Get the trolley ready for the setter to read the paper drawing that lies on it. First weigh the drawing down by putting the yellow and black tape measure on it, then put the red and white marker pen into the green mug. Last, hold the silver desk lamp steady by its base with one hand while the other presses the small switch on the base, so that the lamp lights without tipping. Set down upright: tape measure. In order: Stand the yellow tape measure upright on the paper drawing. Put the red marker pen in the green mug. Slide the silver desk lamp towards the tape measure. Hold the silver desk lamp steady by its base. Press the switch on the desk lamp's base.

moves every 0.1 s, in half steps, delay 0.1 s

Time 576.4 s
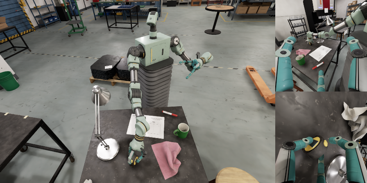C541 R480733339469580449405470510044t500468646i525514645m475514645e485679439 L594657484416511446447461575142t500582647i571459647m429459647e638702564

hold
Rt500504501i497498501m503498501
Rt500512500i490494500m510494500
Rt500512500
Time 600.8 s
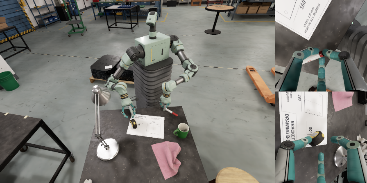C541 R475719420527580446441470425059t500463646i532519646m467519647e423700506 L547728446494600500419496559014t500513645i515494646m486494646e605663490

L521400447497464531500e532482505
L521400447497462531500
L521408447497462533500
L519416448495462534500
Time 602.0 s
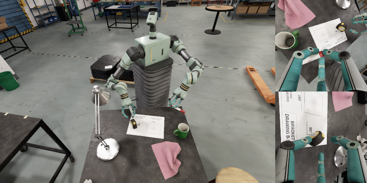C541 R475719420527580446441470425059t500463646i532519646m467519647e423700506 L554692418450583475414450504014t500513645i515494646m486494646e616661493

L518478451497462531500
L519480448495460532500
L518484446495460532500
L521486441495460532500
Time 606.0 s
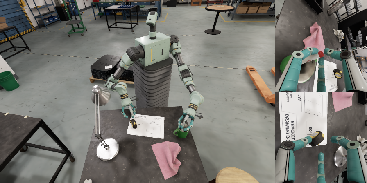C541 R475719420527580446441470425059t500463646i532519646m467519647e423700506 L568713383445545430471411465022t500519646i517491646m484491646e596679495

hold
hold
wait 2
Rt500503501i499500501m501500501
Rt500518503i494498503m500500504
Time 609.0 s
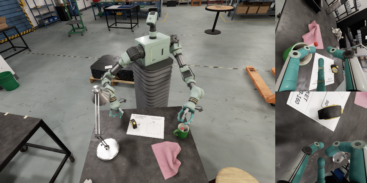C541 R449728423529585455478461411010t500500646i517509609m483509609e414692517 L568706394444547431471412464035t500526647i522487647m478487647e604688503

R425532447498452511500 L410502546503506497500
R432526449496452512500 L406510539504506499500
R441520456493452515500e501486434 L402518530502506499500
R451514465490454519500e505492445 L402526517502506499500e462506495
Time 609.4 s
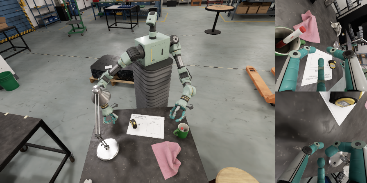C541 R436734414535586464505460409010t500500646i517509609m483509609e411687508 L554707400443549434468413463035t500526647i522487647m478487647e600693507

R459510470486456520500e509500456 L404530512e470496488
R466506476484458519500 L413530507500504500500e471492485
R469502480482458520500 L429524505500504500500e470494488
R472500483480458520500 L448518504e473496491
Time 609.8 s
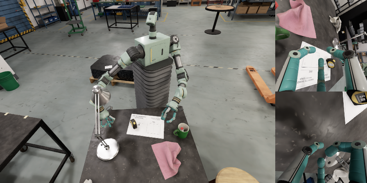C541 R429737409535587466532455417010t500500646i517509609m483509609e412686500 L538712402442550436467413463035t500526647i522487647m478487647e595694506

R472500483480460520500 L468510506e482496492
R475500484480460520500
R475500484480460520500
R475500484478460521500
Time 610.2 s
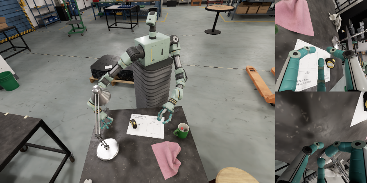C541 R424737406533587464555451432010t500500646i517509609m483509609e413687497 L533714402441550436466413463035t500526647i522487647m478487647e592694505

R472500483478460521500
R472500483478460521500
R472500483480460520500
R475500484480460520500
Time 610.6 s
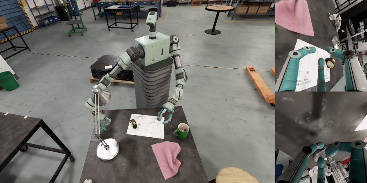C541 R420738402532587461574452453010t500500646i517509609m483509609e414687495 L533714402441550437466413463035t500526647i522487647m478487647e592694505

R475500484480460520500
R475500484478460521500
R475498479478460521500
R476498477479460523500
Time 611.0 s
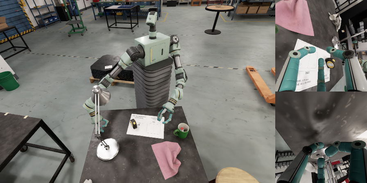C541 R415738399531585458588457478010t500500646i517509609m483509609e415688492 L533714402441550437466413463035t500526647i522487647m478487647e592694505

R481496471481462522500
R487492466481464522500
R494490462482470520500
R498488460484474519500
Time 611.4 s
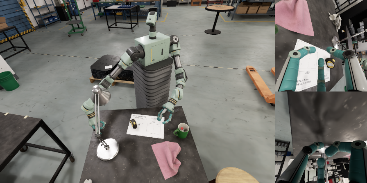C541 R412738393530584455594467502010t500500646i517509609m483509609e417687488 L533714402441550437466413463035t500526647i522487647m478487647e592694505

R501488461485480518500
R504488464488484515500
R504488475491490510500
R504492488494494507500
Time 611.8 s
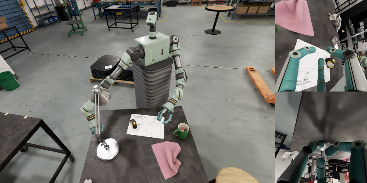C541 R412737387528584452596477515010t500500646i517509609m483509609e419686482 L533714402441550437466413463035t500526647i522487647m478487647e592694506

hold
hold
R501496504500500500500
hold
hold
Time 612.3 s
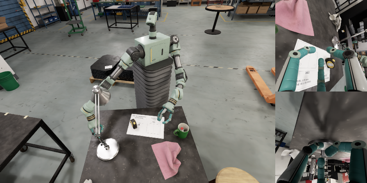C541 R412737385527583451596479518010t500500646i517509609m483509609e419686481 L533714402441550437466413463035t500526647i522487647m478487647e592694506

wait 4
Re504508492 Le500502494
hold
Re498516494 Le503512490
R501494502e494516496 Le503514490
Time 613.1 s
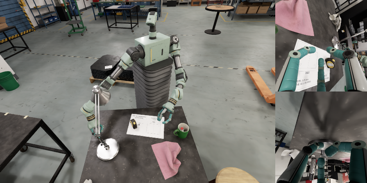C541 R412737385527583451596479517010t500500646i517509609m483509609e420687481 L533714402441550436466413463035t500526647i522487647m478487647e592695505

Re490520497 Le504520488
R501494504e490522497 Le504522488
Re489522498 L501492502e505522485
Re488524496 Le505524485
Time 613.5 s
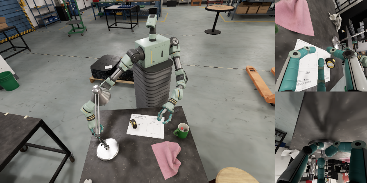C541 R412737385527583451596479517010t500500646i517509609m483509609e418690481 L533714402441550437466413463035t500526647i522487647m478487647e593698504

Re485524495 Le507526485
Re485526495 Le506528483
R501494504e485528495 Le508528482
Re485528493 Le508528480
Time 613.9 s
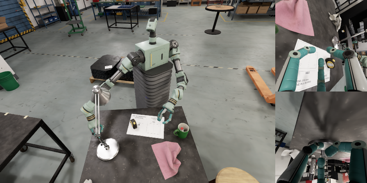C541 R412737385527583451596479517010t500500646i517509609m483509609e416694482 L533714402441550436466413463035t500526647i522487647m478487647e595703502

Re485528493 Le508528480
Re485528493 L500494504e508528480
Re486526492 Le506528481
Re486526492 Le506526481
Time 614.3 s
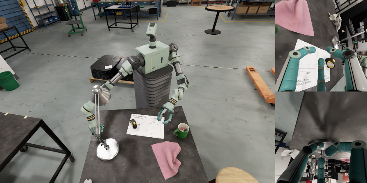C541 R412736385527583451596479517010t500500646i517509609m483509609e413699482 L533714402441550437466413463035t500526647i522487647m478487647e597708500

Re488524492 Le506524481
Re488524492 Le504522482
Re488522492 Le504522482
Re490522489 Le504522482
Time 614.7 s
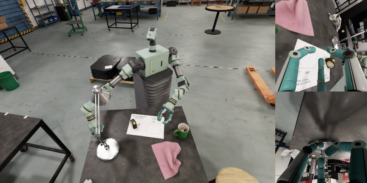C541 R412736385527583451596479517010t500500646i517509609m483509609e410704481 L533714402441550436466413463035t500526647i522487647m478487647e598712497

Re490524489 Le504522482
Re490524489 Le504522482
Re490524489 Le501522480
Re491524488 Le501520480
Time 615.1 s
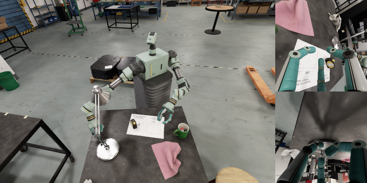C541 R412736385527583451596479517010t500500646i517509609m483509609e408708481 L533714402441550436466413463035t500526647i522487647m478487647e599716494

R501498504e493522488 L501498502e500518483
Re494518489 Le501514485
Re497514491 Le500512487
Re497510493 L501498504e498510490
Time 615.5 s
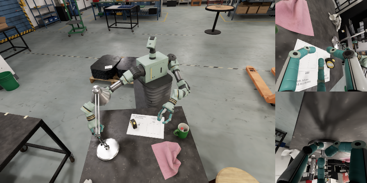C541 R412737385527583451596479517010t500500646i517509609m483509609e407712479 L533714402441550437466413463035t500526647i522487647m478487647e600719491

Re499508492 Le497508493
Re499506492 Le498508494
hold
hold
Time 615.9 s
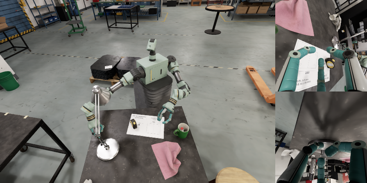C541 R412736385527583451596479517010t500500646i517509609m483509609e406714479 L533714402441550436466413463035t500526647i522487647m478487647e600721490

hold
hold
R501500502
R500506500
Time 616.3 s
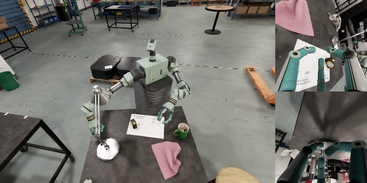C541 R412736385527583451596479517010t500500646i517509609m483509609e406714478 L533714402441550436466413463035t500526647i522487647m478487647e600721490

R499514498
R502524495
R505532490
R514530486
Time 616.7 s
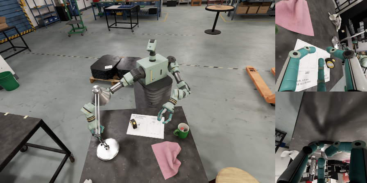C541 R412739384527583452596479517010t500500646i517509609m483509609e406715478 L533714402441550437466413463035t500526647i522487647m478487647e600721490

R525522482498500501500
R541508478498496501500
R554500473498492501500
R565496467498488501500
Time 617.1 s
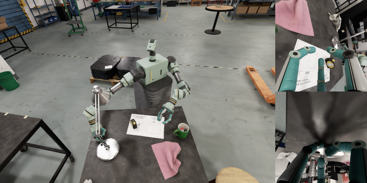C541 R416743381527583452596480518010t500499647i517509609m483510609e407716477 L532714402441550437466413463035t500526647i522487647m478487647e600721490

R577500461497486499500
R586502462496484501500
R590502467496482500500t500505498 L504500500
R588502474497482499500t500506498
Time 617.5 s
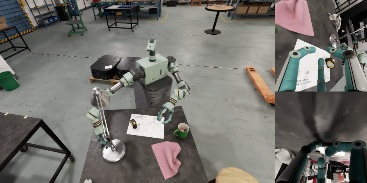C541 R427743375529583452595481525012t500495648i517509609m483510609e409711472 L533714402441550436466413463035t500526647i522487647m478487647e600721490

R580502481497484499500t500507497
R566504488497486499500t500508496
R550504492t500510495
R533504498499492498500t500511495
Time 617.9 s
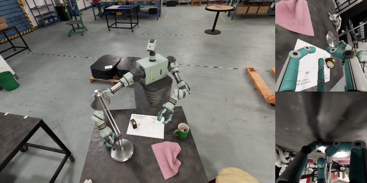C541 R438742371533582453593482533012t500495649i517509609m483510609e411708467 L533714402441550436466413463035t500526647i522487647m478487647e600721490

Rt500511495
Rt500511495
Rt500510494
Rt500510494
hold
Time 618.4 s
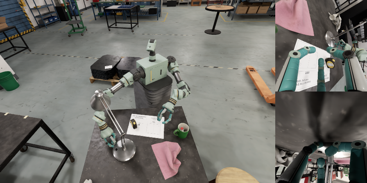C541 R441743370534582454592482535011t500498648i517509609m483510609e412707466 L532714402441550437466413463035t500526647i522487647m478487647e600721490

R515500507t500511494
R523500511t500511493
R538500516500500500500
R555500522
R572500527498500501500t500512492
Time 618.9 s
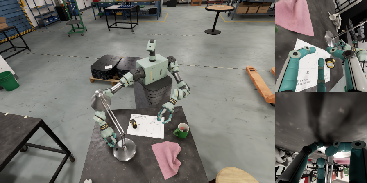C541 R442743370533582454592483535011t500498648i517509609m483510609e411707466 L532714402441550437466413463035t500526647i522487647m478487647e600721490

R581500528498500501500
R584500524496500501500t500512493
R583498522498502501500
R584498518498502501500
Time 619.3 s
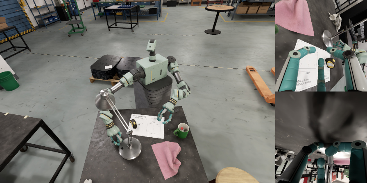C541 R453743373531582452593485534010t500500646i517509609m483510609e411707467 L533714402441550436466413463035t500526647i522487647m478487647e601721490

R581498512499502503500
R574498509
R560496507498500501500
R541494506498496501500
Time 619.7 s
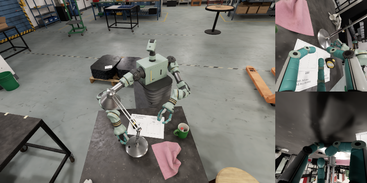C541 R464743375529582451594487533010t500501646i517509609m483510609e413707464 L532714402441550437466413463035t500526647i522487647m478487647e600721490

R520488508496492501500
R502480506491484505500t500509495 L499498503498500501500
R489470506486476509500 L494502500e495500498
R489466504481468513500 L481508494497500503500e490502497
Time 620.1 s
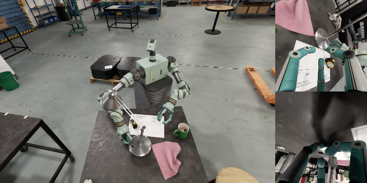C541 R468743375529582450593489536011t500502646i517509609m483510609e414708462 L532714402441550436466413463035t500526647i522487647m478487647e600721490

R493470503480464516500t500504498 L468518488495500504500e483502496
R498478501479462518500t500494504 L454526481492500507500e475504495
R503484497479460518500t500491505 L442532475490498508500e470504494
R507488497480460520500 L436538471489498510500e466504494
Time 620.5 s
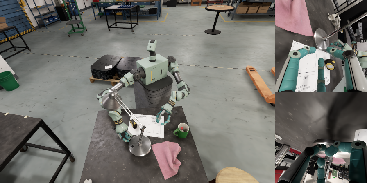C541 R467738375532579448585501553015t500508643i517509609m483510609e412706464 L528717400440547435468412465035t500526647i522487647m478487647e599722490

R509490497480460520500 L434540471489498510500e461502493
R512488498479460518500 L434540471489498510500e459498492
R514488497477460519500 L434538471489498510500e452496490
R514488497479462518500 L436538472488498509500e446500492
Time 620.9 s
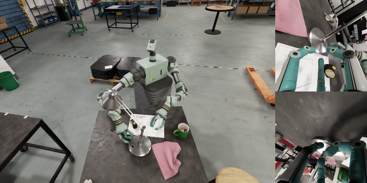C541 R469737373535577446569517570010t500501646i517509609m483510609e413708464 L517724394438540432473408470035t500526647i522487647m478487647e593722489

R511488496477462519500 L442534475488498509500e440504493
R511488496479462518500 L452528479e442506498
R511490496479460518500 L465520487493498505500
R513490495479460518500 L478510493
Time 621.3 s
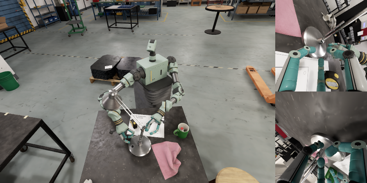C541 R471735372539574445550533580010t500501646i517509609m483510609e414711463 L507730389437533429478406475035t500526647i522487647m478487647e585723488

R513490495479460518500
R513488495477460519500
R513488495477462519500
R514488497479462518500
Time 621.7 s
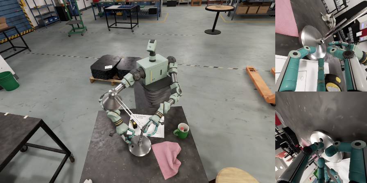C541 R473734371544572446526547584010t500501646i517509609m483510609e416713462 L504731388437531429479405477035t500526647i522487647m478487647e581724488

R511488496479462518500e522518483
R511488496479460518500
R513490495479460518500
R513488495479460518500
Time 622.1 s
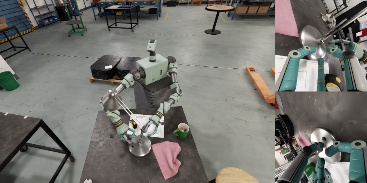C541 R475733370548571448502558581010t500501646i517509609m483510609e419715460 L504731388437531429479405477035t500526647i522487647m478487647e581724488

R513490495479462518500
R512490498482468515500
R508492499485476512500
R504492500490484508500
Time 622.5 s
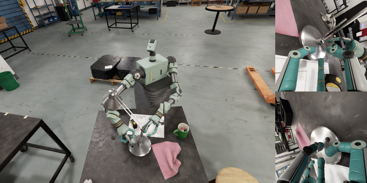C541 R477731368552570451479566572010t500501646i517509609m483510609e421717458 L504732388437531429479405477035t500526647i522487647m478487647e581724488

hold
hold
hold
hold
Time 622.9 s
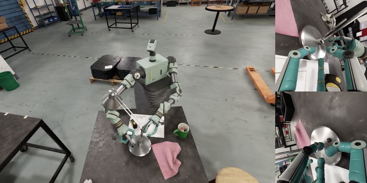C541 R478731368553570452472568567010t500501646i517509609m483510609e422717457 L504731388437531429479405477035t500526647i522487647m478487647e581724488

hold
Le504486494
Le510478492
L501498502e509474490
L498500501e500480494
L496504495501500502500e487486494
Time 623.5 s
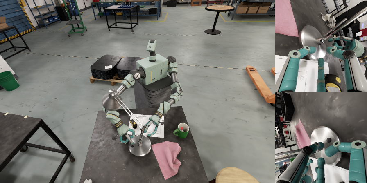C541 R478731368553570451472568567010t500501646i517509609m483510609e422717457 L504731388437531429479405477035t500526647i522487647m478487647e583721487

L492508490
L482514487e469478490
L481518488e479448484
L491518488498498501500e488434479
